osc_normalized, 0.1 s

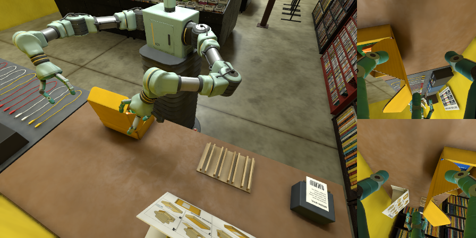R 670 -135 266, 10 53 -84, -98 22 2, 103, tips 0 -59 147, 52 30 146, -51 30 147. L 590 216 247, 29 -45 -84, 82 57 -2, 103, tips 0 60 146, 52 -29 147, -51 -29 146. Base. Camera 835 624 768, -53 -37 -76, -57 82 0

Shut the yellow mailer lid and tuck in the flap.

[0.004, -0.001, -0.003, 0.000, 0.000, 0.000, -0.45, 0.000, 0.000, 0.000, 0.000, 0.000, 0.000, 0.000, 0.000, 0.000, 0.003, -0.001, -0.002, 0.000, 0.000, 0.000, -0.45, 0.000, 0.000, 0.000, 0.000, 0.000, 0.000, 0.000, 0.000, 0.000, 0.000, 0.000, 0.000]
